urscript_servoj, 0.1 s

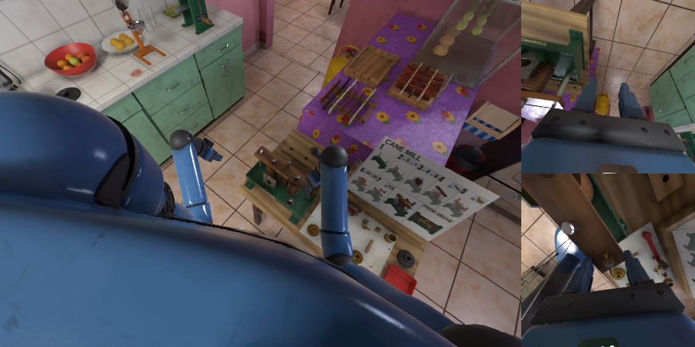R joints -24 11 104 0 -114 153, 456 -48 1018, 1 1 -100, 78 -63 1, 56. L joints 40 -3 116 21 -97 -49, 421 396 1014, 41 -11 -90, 26 97 0, 41. Torso joints 825. Base. Camera 88 26 1731, 41 19 -89, 41 -91 0
servoj([-0.4202, 0.1915, 1.8160, -0.0001, -1.9930, 2.6746]) # right
rq_move(103) # right
servoj([0.6899, -0.0579, 2.0326, 0.3610, -1.6999, -0.8520]) # left
rq_move(144) # left
set_torso([0.825])
set_base([0.000, 0.000, 0.0000])

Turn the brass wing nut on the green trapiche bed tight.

servoj([-0.4196, 0.1912, 1.8143, 0.0014, -1.9913, 2.5781]) # right
